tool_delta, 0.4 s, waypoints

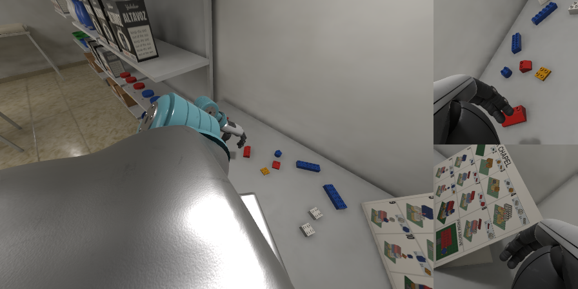R 449 347 -289, 0 100 0, 88 0 48, 51, tips 15 14 124, 21 80 125, 4 79 125. L 67 474 411, -1 100 0, -97 -1 -23, 49, tips 15 -15 124, 24 -79 126, 7 -79 125. Base. Head 78 49. Camera 585, 0 75 66, 100 0 0

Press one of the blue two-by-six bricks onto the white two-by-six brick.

R500500500500500500501t500499500i500500500m500500500 L590384498501500506499t500500500i500500500m500500500 B500500500
